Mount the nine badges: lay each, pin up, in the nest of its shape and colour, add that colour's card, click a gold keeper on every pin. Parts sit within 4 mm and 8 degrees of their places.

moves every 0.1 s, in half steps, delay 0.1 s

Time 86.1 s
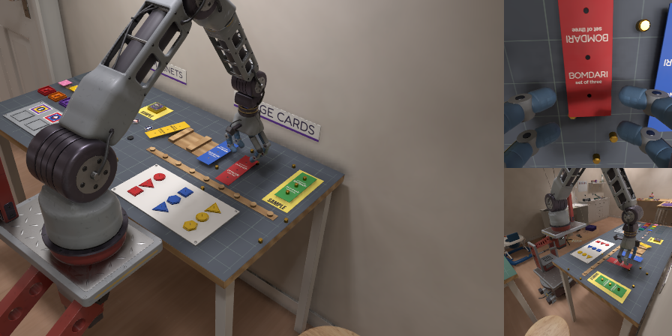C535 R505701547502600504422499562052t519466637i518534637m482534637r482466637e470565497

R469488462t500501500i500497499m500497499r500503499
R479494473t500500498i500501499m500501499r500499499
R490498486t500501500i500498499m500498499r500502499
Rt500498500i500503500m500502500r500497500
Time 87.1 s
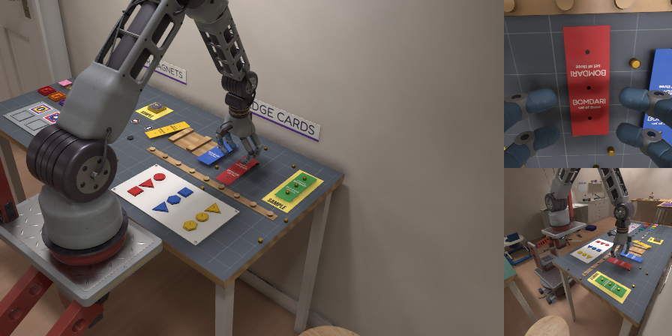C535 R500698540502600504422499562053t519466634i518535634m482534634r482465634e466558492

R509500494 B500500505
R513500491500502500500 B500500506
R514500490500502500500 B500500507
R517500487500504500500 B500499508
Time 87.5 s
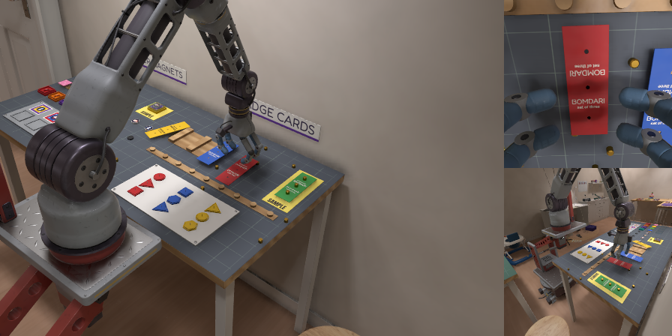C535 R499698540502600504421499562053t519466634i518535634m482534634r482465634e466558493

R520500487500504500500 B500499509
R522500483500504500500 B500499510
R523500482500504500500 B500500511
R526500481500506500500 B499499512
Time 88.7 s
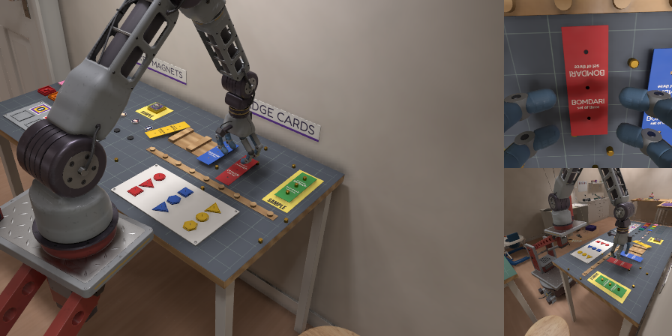C535 R499698540501600504422498562053t519466634i518535634m482534634r482465634e464559494

R545500467500508500500 B500498520
R546502465500508500500 B499498521
R547498463500508500500 B499498522
R547500466500508500500 B500499523
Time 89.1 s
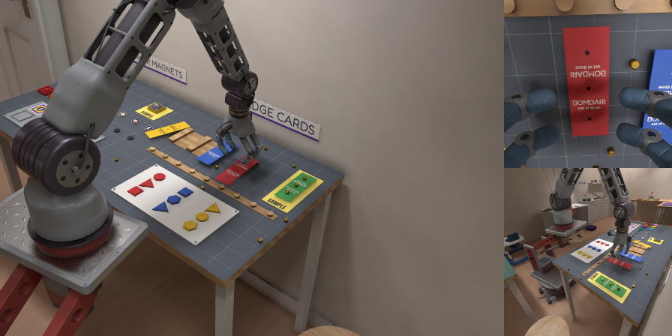C535 R499698540501600504422499562053t519465634i518535634m482534634r482465634e462559494

R550500465500510500500 B500499523
R549500463500510500500 B500498524
R552502462500510500500 B500498524
R552500462498510499500 B499498524
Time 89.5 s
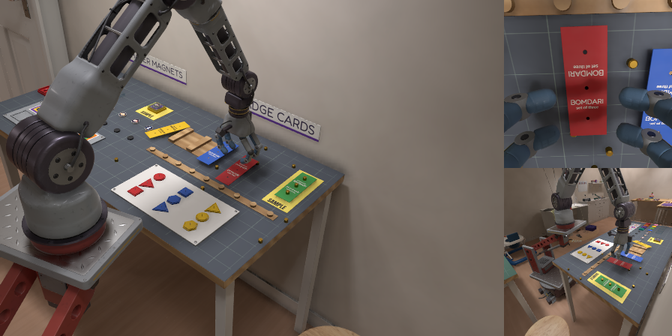C535 R499698540501600504422498562053t519465634i518535634m482534634r482465634e460560495

R554498463499510497500 B499499525
R555498461501510498500 B499498526
R555500461500510500500 B500498526
R556500460500510500500 B500498525
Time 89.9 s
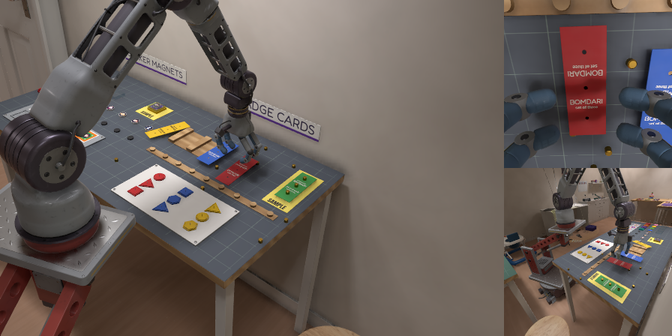C535 R499698540502600504421499562053t519465634i518535634m482534634r482465634e458560495

R555502461500510500500 B499499525
R554498458500510500500 B499499526
R556500460500510500500 B499498526
R556500460500510500500 B499498526
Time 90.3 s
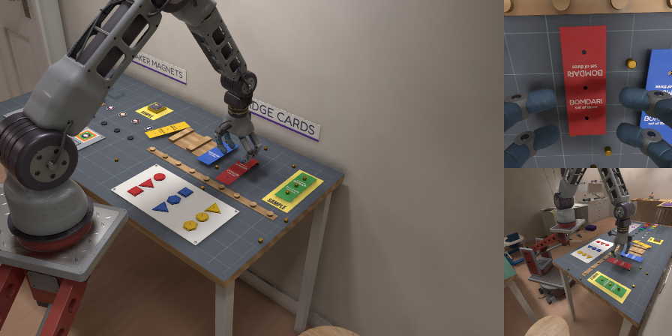C535 R498698541501600504421499562053t519465634i518535634m482534634r482465634e456561495

R556500460498510499500 B499498526
R555502461498510499500 B500498526
R555500461500510500500 B499499526
R554500463500510500500 B499499525
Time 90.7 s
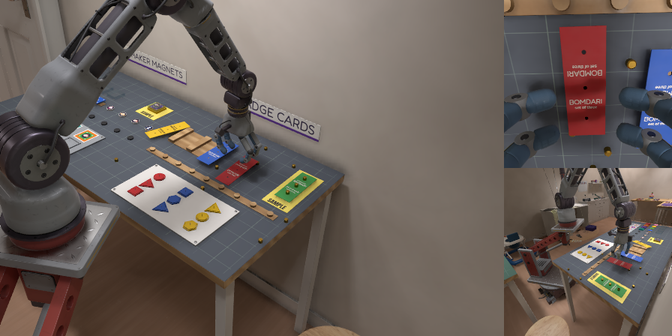C535 R498698541501600504421499562053t519465634i518535634m482534634r482465634e454563496

R552498462500510500500 B499498525
R554502463500510500500 B499498524
R552498462501510498500 B499499524
R552502466500510500500 B499499524
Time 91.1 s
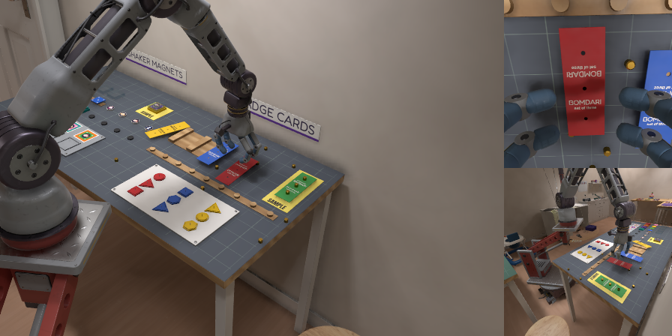C535 R498698541501600504421499562053t519465634i518535634m482534634r482465634e452564495

R548500464500508500500 B499499523
R549500467498508499500 B499498522
R548498469498508499500 B499499522
R546500468500508500500 B499499522
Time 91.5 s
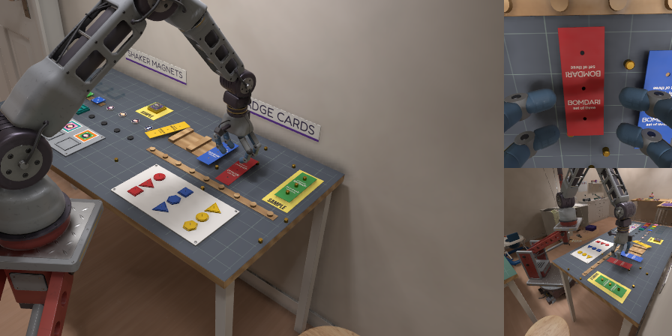C535 R498698541502600503421499561053t519465634i518535634m482534634r482465634e449566495

R543500468500508500500 B500499521
R544502471500508500500 B499499519
R541500472500508500500 B499499519
R540498473501508498500 B499499518
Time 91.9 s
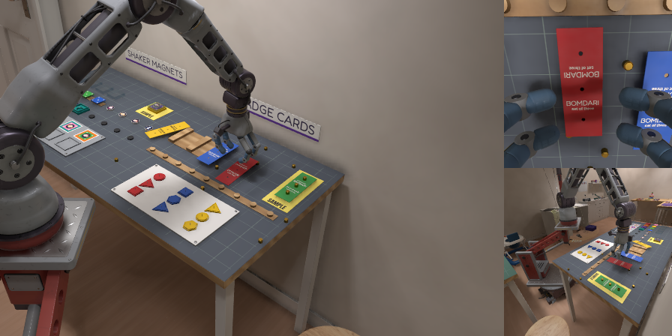C535 R497698541501600504421499561053t519465634i518535634m482534634r482465634e447568495

R538500477500508500500 B499499517
R535498475500506500500 B500499516
R534502476500506500500 B500499516
R530500479500506500500 B499500515
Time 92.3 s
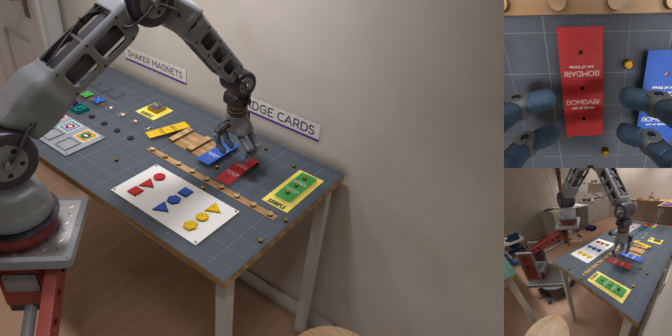C535 R497698541501600504421499561053t519465634i518535634m482534634r482465634e446569494

R529502480500506500500 B499499513
R528500482 B499499512
R526500485500504500500 B499500511
R523498486 B500500510
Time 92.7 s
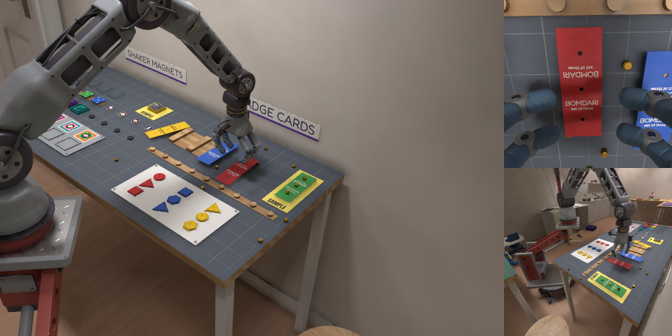C535 R497698541501600504421499561053t519465634i518535634m482534634r482465634e445570494

R519502488498504499500 B500499509
R516498489 B500499508
R514500490500502500500 B499500507
R513500491500502500500 B499500505
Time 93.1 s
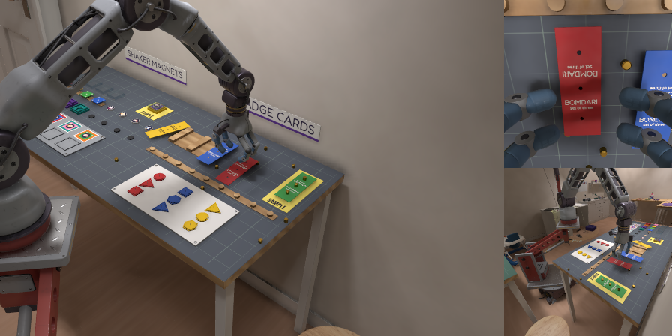C535 R497698542502600503421499561053t519465634i518535634m482534634r482465634e443571494

R510498492 B500500504
R507502497500502500500 B500500503
R504498498
hold
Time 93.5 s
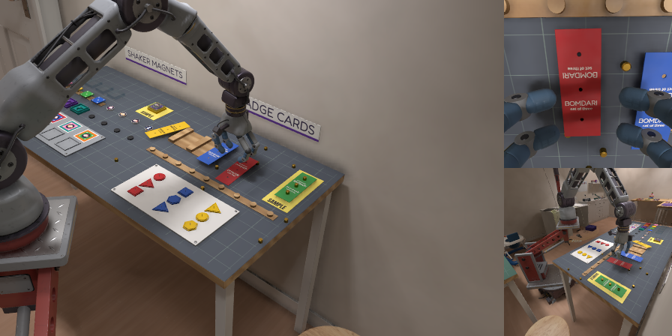C535 R497698541501600504421499561053t519465634i518535634m482534634r482465634e443571493

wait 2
R500500500
hold
R500498500e498502499
Re494504499
Re494506499
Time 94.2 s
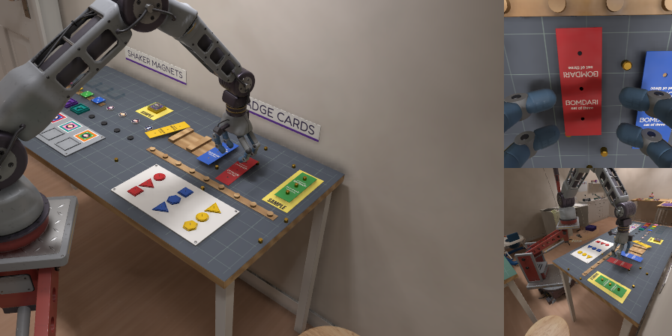C535 R497698541501600504421499561053t519465634i518535634m482534634r482465634e443571493

R501498498e492506497
Re490508496
Re489510498
Re488512497
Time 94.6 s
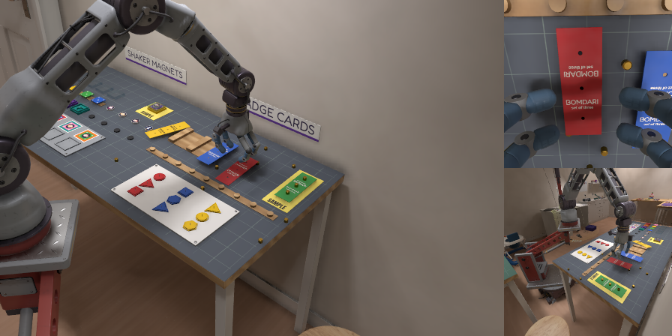C535 R497698541502600504421499561053t519465634i518535634m482534634r482465634e441573493

Re485514498
Re483516497
Re483516497
Re484518495
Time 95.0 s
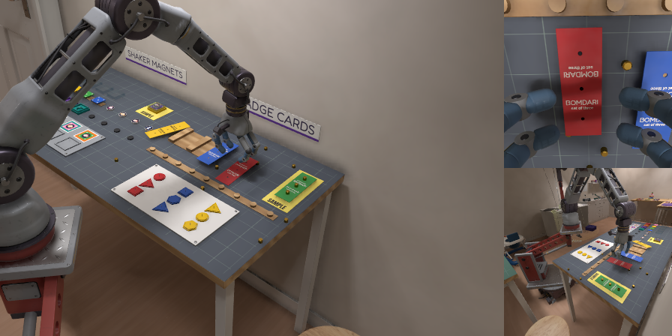C535 R497698541502600504421499561053t519465634i518535634m482534634r482465634e438576492

Re484520495
Re484520495
R498500499e484520495
Re484522495
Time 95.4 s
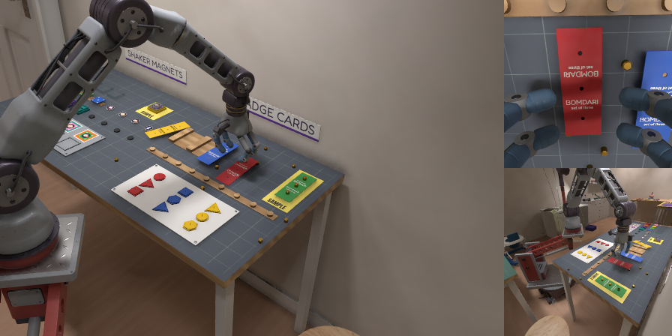C535 R497698541502600504421499561053t519465634i518535634m482534634r482465634e435580492

Re486524496
Re488522497
Re490520496
Re492516497
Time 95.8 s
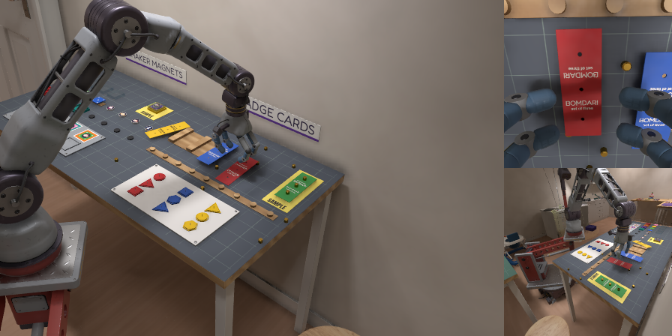C535 R497698541501600504421499561053t519465634i518535634m482534634r482465634e432585490

R500502500e494514499
Re496512500
hold
hold
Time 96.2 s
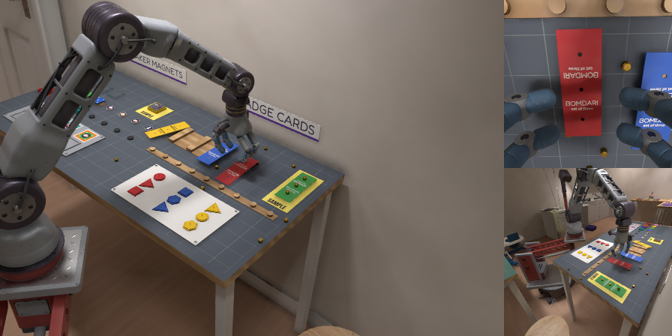C535 R497698541501600504421499561053t519465634i518535634m482534634r482465634e430588490

hold
hold
R500494500
R500486500
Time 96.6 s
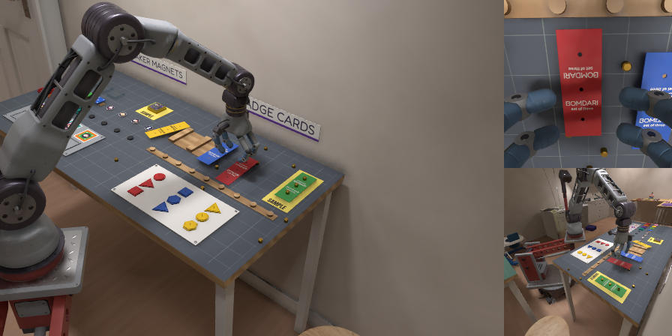C535 R497698541501600504421499561053t519465634i518535634m482534634r482465634e430588490

R506490499502500497500
R509506496501500494500
R509536494
R507560497501500498500
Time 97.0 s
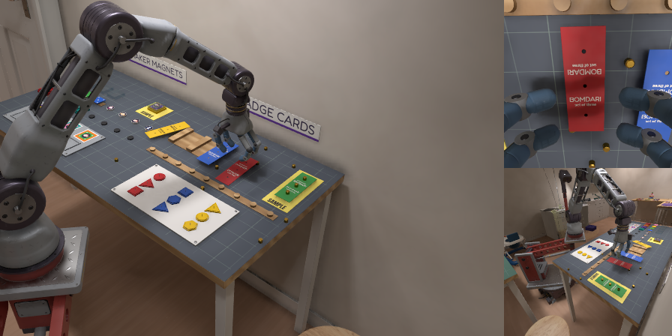C535 R498697541504600504421501561053t519465634i518535634m482534634r482465634e430587489

R504562498501500498500
R501546498
R500524500
R500510500
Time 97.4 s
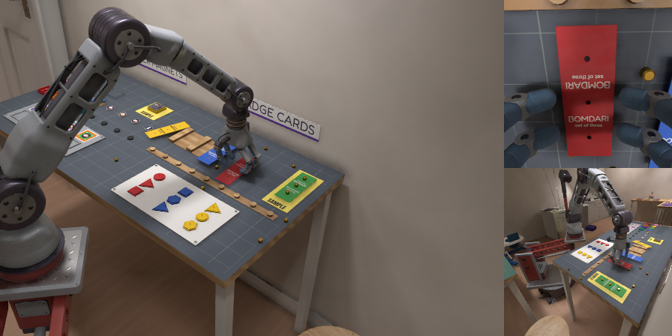C535 R499708540505600505421501561053t519465634i518535634m482534634r482465634e433591491

hold
hold
R498508499
R499514497
R499516497
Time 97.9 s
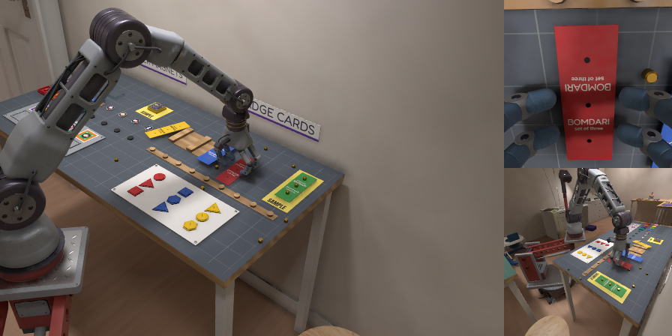C535 R499709540505600505421501561053t519465634i518535634m482534634r482465634e434591492

R500512500502502501500
R499508502
R500506500500500500500t500501498i500498498m500498498r500502498
R500504500t500505497i500495497m500495497r500506497
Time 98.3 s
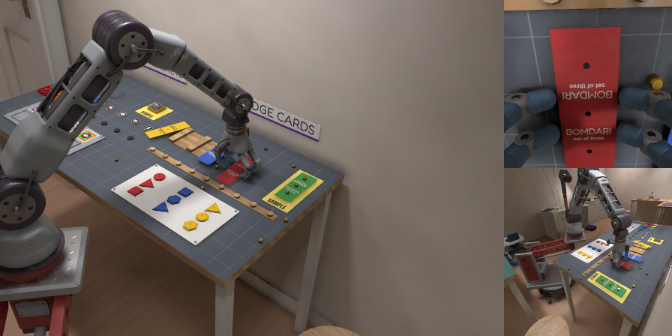C535 R499712540504600505421500562053t519465634i518535634m482534634r482465634e435592492

R500504500i500495497
Rt500502500i500496499m500496499r500505499
R500502500t500499502i500499500m500498500r500501500
Rt500501501i500497500m500496499r500503500
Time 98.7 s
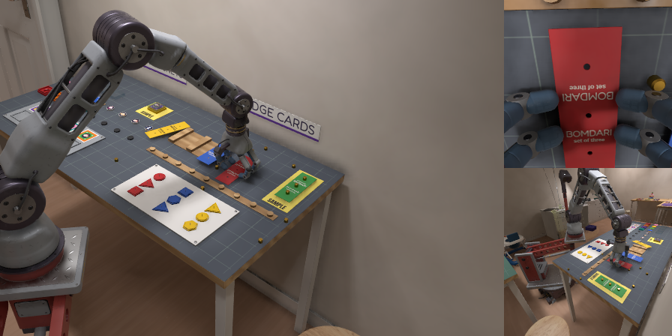C535 R499713540505600505421500561047t519468632i518531631m482531631r482469631e435592492

Rt500502500
R500500500t500503498i500497499m500496498r500504498
R500494500
R497484498
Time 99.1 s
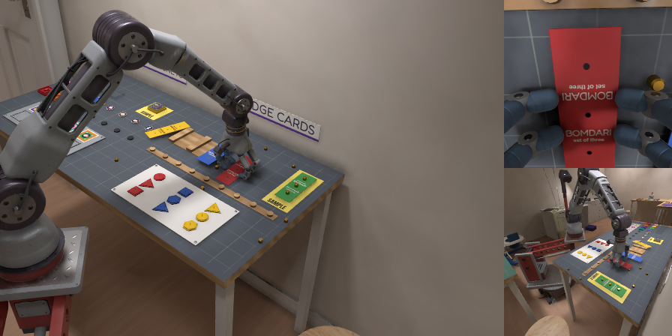C535 R499712540504600505421500561046t519468632i518531631m482531631r482469631e435592492

R479472492i500497499
R455468486
R428474476499500502500
R407482468498500503500
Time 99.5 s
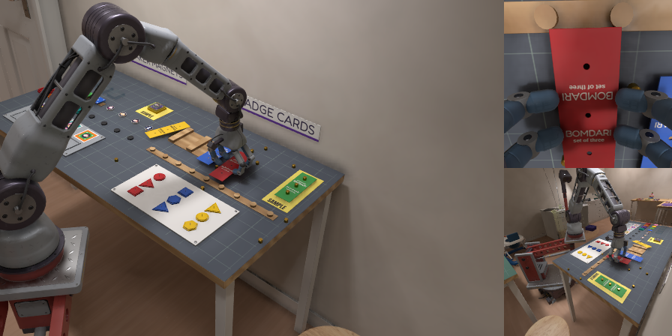C535 R492707538505600505421500562046t519468632i518531631m482531631r482469631e430588490

R395490465496500502500
R390496464496500502500
R390500464497500505500
R391500463
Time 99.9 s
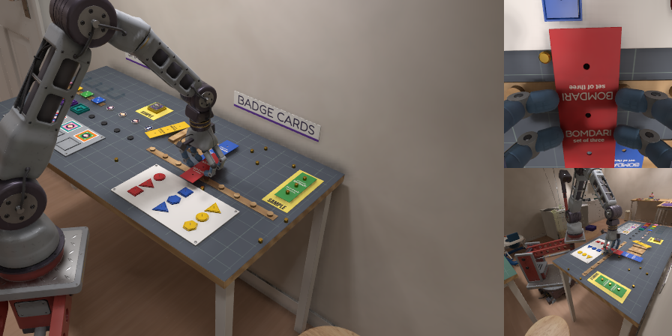C535 R470705530503600503421501562046t519468632i518531631m482531631r482469631e418578484

R391502463498502503500
R393502464496500502500
R400506468495500504500
R409508469
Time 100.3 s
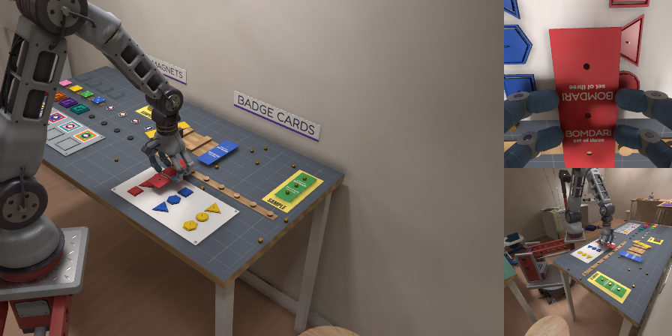C535 R448705522502600501421501562046t519468632i518531631m482531631r482469631e405571479

R429512474
R448510482499500502500
R472508492
hold
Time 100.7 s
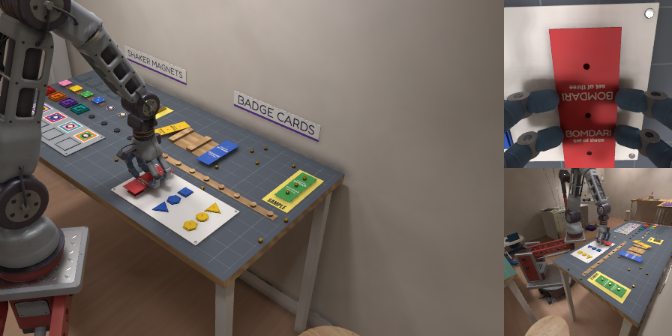C535 R434707517500600500422500562046t519468632i518531631m482531631r482469631e398568475

R500500500499500502500
hold
hold
R501504498501500503500
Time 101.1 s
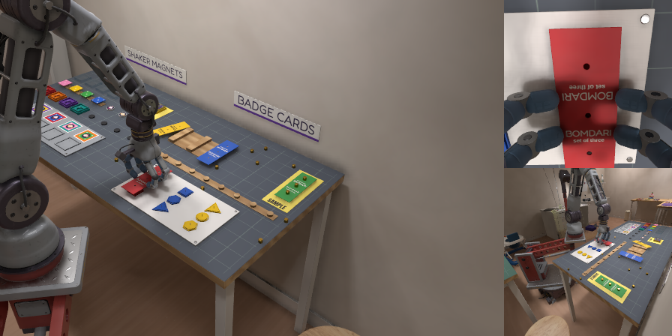C535 R433707517500600499422500562046t519468632i518531631m482531631r482469631e398567475

R500508496
R500510496
R501512498
R502512501
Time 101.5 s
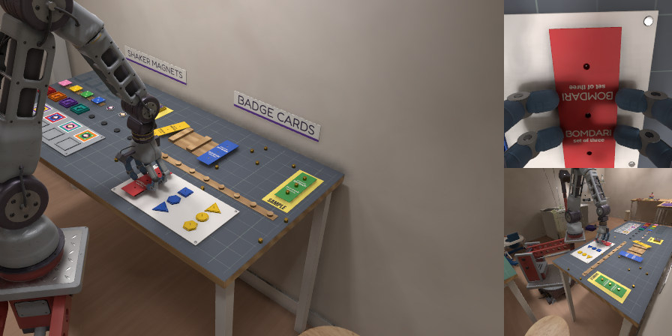C535 R433709517499600500422499562046t519468632i518531631m482531631r482469631e399568476

R500508500m500497499r500502500
R500504500t500501500i500499500m500499500r500501500
R500504500t500500501i500501500m500501500r500499500
Rt500499501
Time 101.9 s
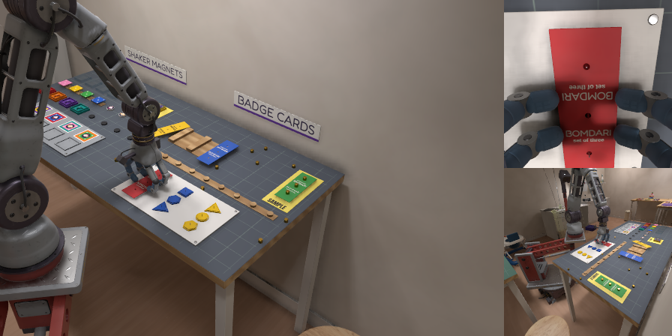C535 R434711517499600500422499562046t519468632i518531631m482531631r482469631e400569477

Ri500502500m500502500r500498500
Rt500499501i500502501m500502501r500498501
Rt500496505i500503503m500503503r500497503
Rt500497503i500500501m500501501r500499501
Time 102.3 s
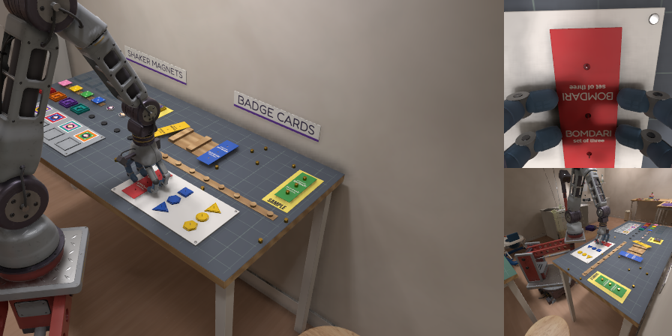C535 R434711517499600500422499562049t519467633i518533632m482533632r482467631e400569478

R500494500t500500501i500500501m500500501r500500501
R500486500t500500499
R500478512500502500500i500502501m500501501r500499501
R501472532500506500500t500500499i500501501m500501501r500499501
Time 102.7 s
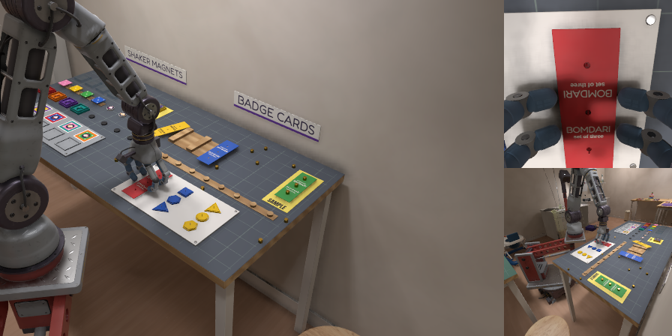C535 R434709517499600500422499562051t519466635i518533633m482534633r482466633e399568477

R502476560499508497500
R503484589499512494500
R504492606499514494500
R504496611499514494500
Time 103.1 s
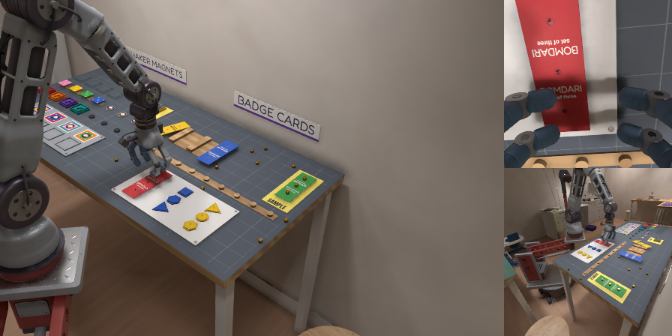C535 R434705531501600499426502568052t519466634i518535634m482535634r482465634e398569480

R504498614499514494500
R504500614498516496500
R505500612498516496500
R504500611499514494500
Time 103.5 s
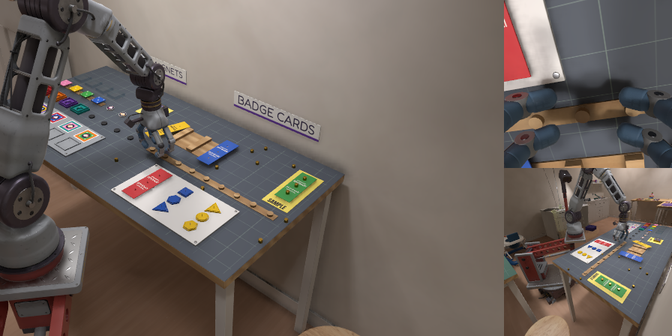C535 R435704555504600496434506575052t519466634i518535634m482535634r482465634e400575494

R503502613499514494500
R503504613497516493500
R504508606497514493500
R504512599498512496500
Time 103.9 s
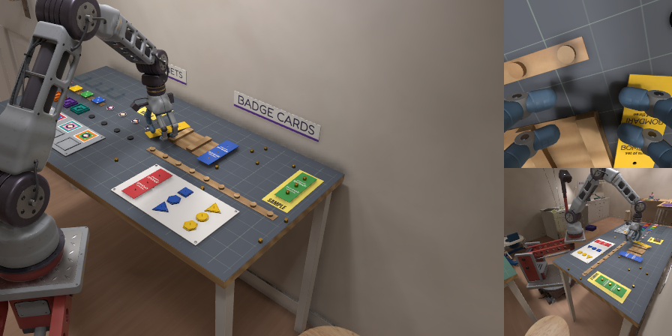C535 R436705578508599493443511582052t519466634i518535634m482535634r482465634e401585510

R505514583499510497500
R502516560499508497500
R501510536499506497500
hold
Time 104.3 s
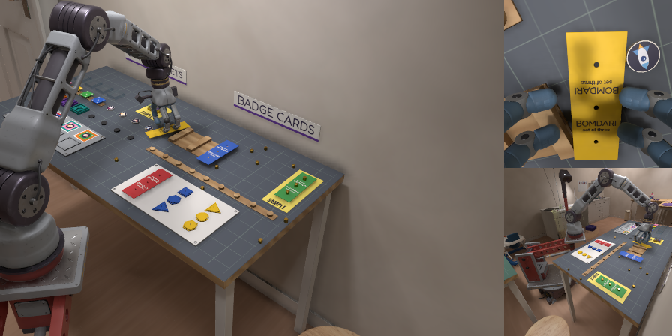C535 R437708594510599491450513585052t519466634i518535634m482535634r482465634e402597522

hold
hold
R500502500
R501508498502498501500
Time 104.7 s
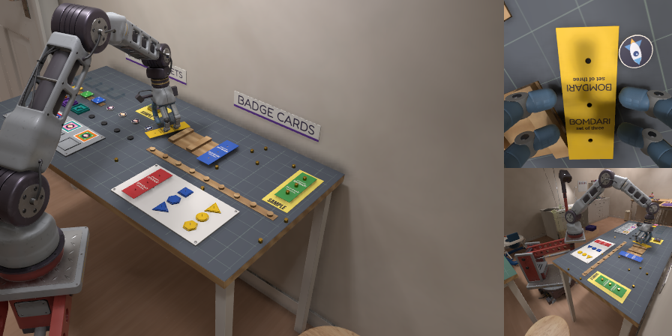C535 R437708595510599491450513586052t519466634i518535634m482535634r482465634e402598524

R501514498503498499500
R501516498
R500514500
R500510500
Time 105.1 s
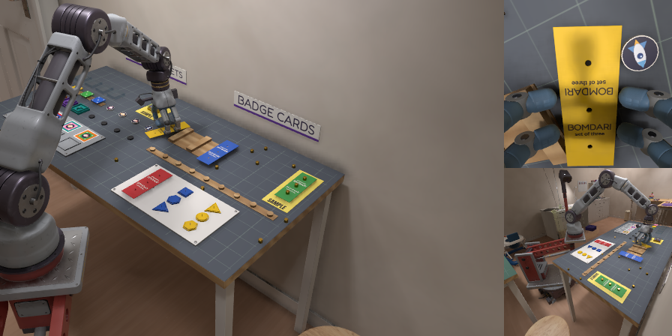C535 R437711595511599492449513585052t519466634i518535634m482535634r482465634e402599524

R500506500t500501497i500498498m500498498r500502498
R500504500t500505496i500495497m500495497r500505497
R500504500i500495497m500495497r500505497
Ri500496498m500496498r500505498
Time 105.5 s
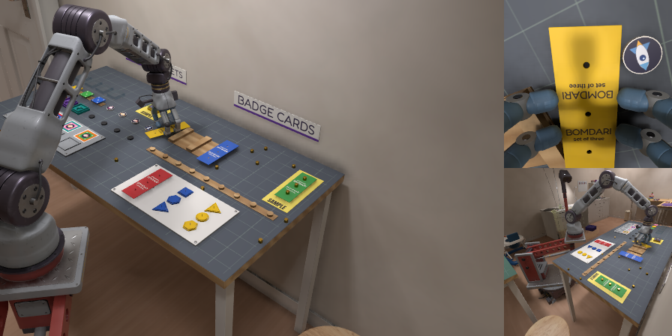C535 R437712595511599492450513585047t519469631i518532632m482532632r482468631e402599524

Rt500497502i500501500m500501500
Rt500500502i500498500m500498500r500504499
Rt500501501i500497499m500497499r500505498
R500500500i500496499m500496499
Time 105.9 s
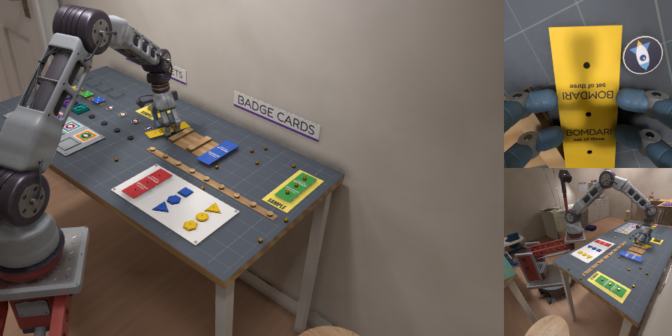C535 R437712595511599492450512585047t519468633i518531631m482531631r482470631e402599524

R500492500
R500482496
R507472478502498501500
R517470454501496503500
R528474425501494503500
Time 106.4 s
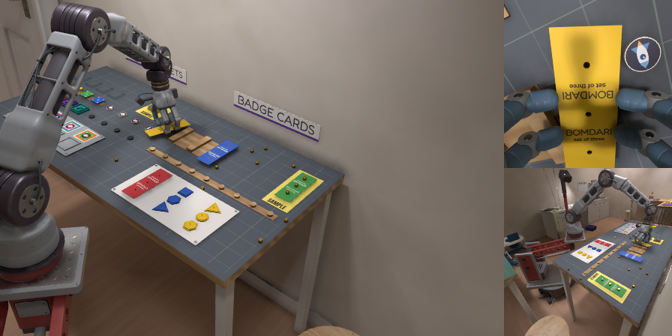C535 R437709593510599492449512585047t519468633i518531631m482531631r482470631e402597522

R536484405501492503500
R539490392502490504500
R540498391501490503500
R540500391501490503500
